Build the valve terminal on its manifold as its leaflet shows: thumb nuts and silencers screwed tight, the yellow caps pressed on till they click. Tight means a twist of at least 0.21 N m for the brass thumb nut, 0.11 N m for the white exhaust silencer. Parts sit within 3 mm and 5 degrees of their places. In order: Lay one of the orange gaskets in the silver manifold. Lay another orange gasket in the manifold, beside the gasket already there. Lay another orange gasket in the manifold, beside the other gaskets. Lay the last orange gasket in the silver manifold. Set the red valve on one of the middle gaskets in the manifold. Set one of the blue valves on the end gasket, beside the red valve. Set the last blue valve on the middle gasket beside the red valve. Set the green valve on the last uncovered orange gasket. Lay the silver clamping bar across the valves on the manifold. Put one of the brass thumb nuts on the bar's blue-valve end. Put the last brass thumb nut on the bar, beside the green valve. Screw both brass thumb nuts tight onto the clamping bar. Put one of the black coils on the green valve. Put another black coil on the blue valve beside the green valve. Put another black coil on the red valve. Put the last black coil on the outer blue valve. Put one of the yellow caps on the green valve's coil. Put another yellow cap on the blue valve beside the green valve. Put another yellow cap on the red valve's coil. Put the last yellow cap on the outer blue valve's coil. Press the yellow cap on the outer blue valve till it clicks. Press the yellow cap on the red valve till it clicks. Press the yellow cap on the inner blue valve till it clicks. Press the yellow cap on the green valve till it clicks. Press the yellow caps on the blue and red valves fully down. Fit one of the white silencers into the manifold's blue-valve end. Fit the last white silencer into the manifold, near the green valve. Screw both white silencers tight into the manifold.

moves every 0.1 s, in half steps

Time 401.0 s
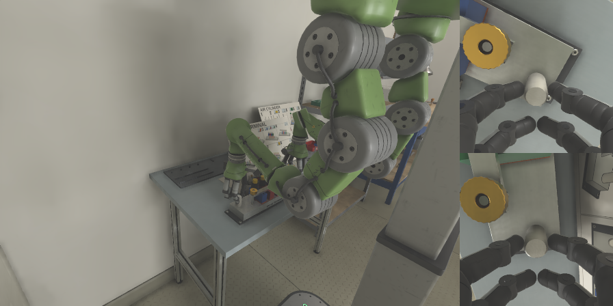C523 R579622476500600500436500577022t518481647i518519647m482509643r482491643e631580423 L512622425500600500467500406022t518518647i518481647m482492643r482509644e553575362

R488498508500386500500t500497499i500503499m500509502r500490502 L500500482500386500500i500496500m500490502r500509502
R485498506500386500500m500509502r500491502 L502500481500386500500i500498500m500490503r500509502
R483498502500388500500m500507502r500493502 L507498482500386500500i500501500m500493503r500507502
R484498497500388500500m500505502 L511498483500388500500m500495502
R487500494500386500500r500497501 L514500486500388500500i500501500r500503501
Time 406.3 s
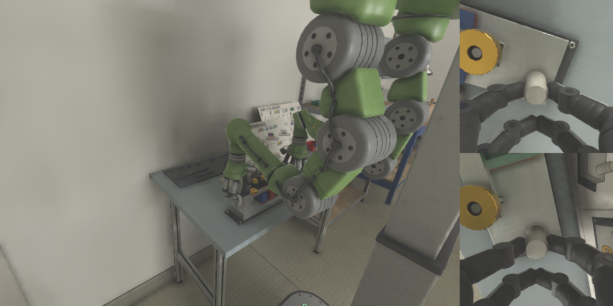C523 R580622475500600500456500590014t517485645i518516646m482503645r482494645e632580422 L512622426499600500441500420015t519515646i518484646m482496645r482505645e553574362

L509496505500564500500
L506496502498534499500
Rt502532481i499456469
Ri498456469
Ri498456469 Lt497468480i501546467
Rt501517492i499474488m500476485r500524486 Lt498482492i501527487m500524486r500476486
Rt499500500i500499500m500499500r500501500 Lt501500500i500501500m500501500r500499500
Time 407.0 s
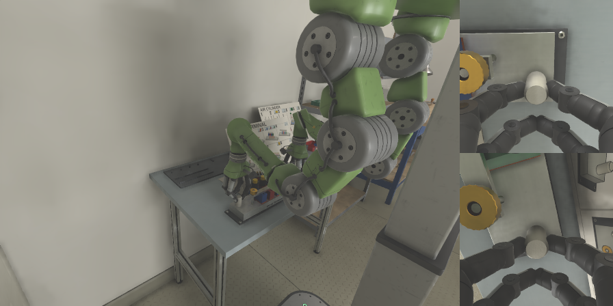C523 R580622475500600500456500590015t517485645i518516646m482503645r482494645e632580422 L513622427500600500421500439015t520515646i518484646m482496645r482505645e553574363

Rt500499500i500501500m500501500r500499500 Lt500501500i500499500m500499500r500501500
Rt500499500i500501500m500501500r500499500 Lt500501500i500499500m500499500r500501500
Rt501499499i500501499m500501499r500499499 Lt499501499i500499499m500499499r500501499
Rt500498499i500502499m500502499r500498499 Lt500502499i500498499m500498499r500502499
Rt501491500i500509500m500512500r500488500 L501500498t499509500i500492500m500488500r500512500
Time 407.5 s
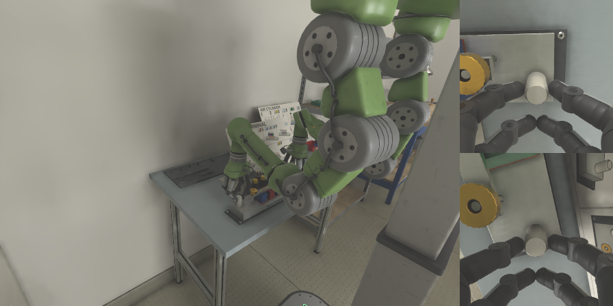C523 R580622475500600500456500590021t517481646i518518646m482506646r482491645e632580423 L513622427500600500420500440021t520518646i518481646m482493646r482508646e553573363

Rt501485501i500515501m500522501r500480501 Lt498515500i500487500m500479501r500520501
Rt501485501i500515501m500524501r500478501 Lt498516500i500485500m500477501r500522501
Rt501491501i500509501 Lt499509501i500491500m500483501r500516501
Rt501498500i500503500 Lt500502500i500496500
Rm500504500 Lm500496500r500504500
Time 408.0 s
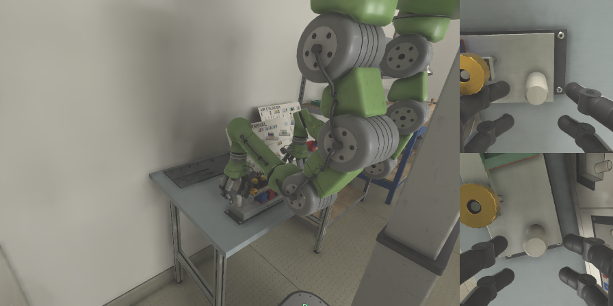C523 R580622475500600500456500590052t518465647i518533647m482531647r482468646e632580423 L513622427500600499420500440052t519534647i518467647m482469647r482531647e553573363

Lt500499500
Rt500501500
L501498498
R501498498
R501488498 L501488498
R501472498 L501472498
R503450500 L500450497
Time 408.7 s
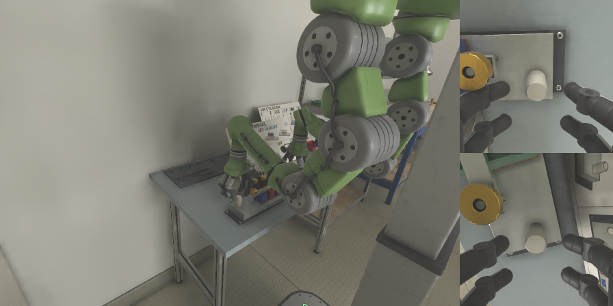C523 R580619475500600500456500590050t519467647i518533647m482533647r482467646e632579423 L513619427500600500420500440051t519533647i518467647m482467647r482533647e553573363

R506428505 L494428495
R518422520 L477422487
R534426541 L452426476500500500500
R539438550 L442440470
R535454549 L446456474
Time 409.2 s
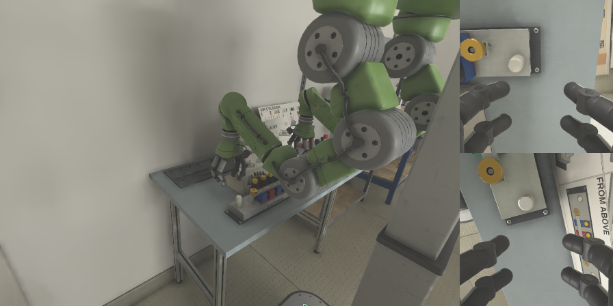C523 R586600483500600499456501590050t519467647i518533647m482533647r482467646e629565426 L504600423500600500420500440051t519533647i518467647m482467647r482533647e550563366

R523474535 L463474482
R511488515 L484490492
hold
hold
L503498497
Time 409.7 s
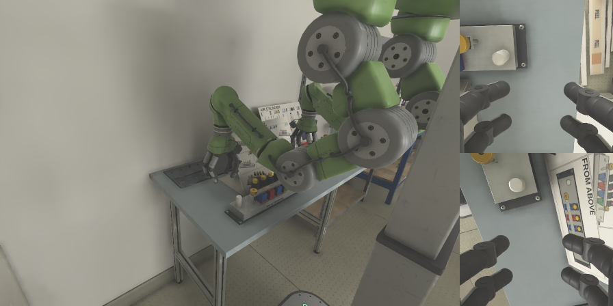C523 R589597488500600499456501590050t519467647i518533647m482533647r482467646e628562427 L499597421500600500420500440051t519533647i518467647m482467647r482533647e548560368

hold
hold
hold
hold
hold
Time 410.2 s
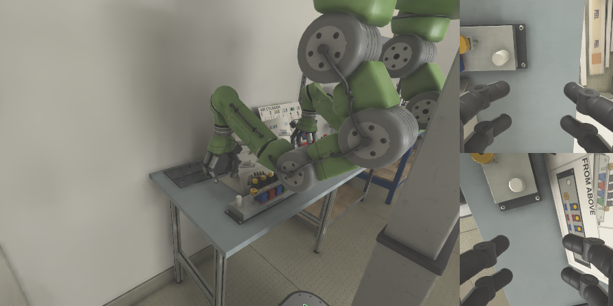C523 R589597488500600500456500590050t519467647i518533647m482533647r482467646e628562427 L499597421500600500420500440051t519533647i518467647m482467647r482533647e548560368

hold
hold
hold
hold
hold
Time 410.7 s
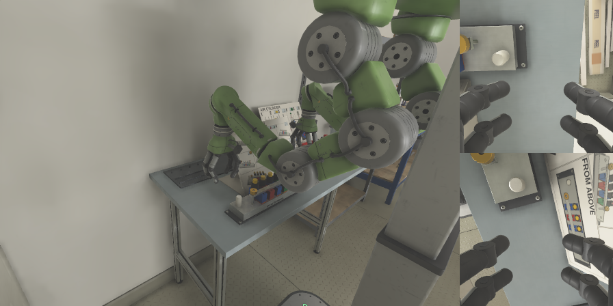C523 R589597488500600500456500590050t519467647i518533647m482533647r482467646e628562427 L499597421500600500420500440051t519533647i518467647m482467647r482533647e548560368

done
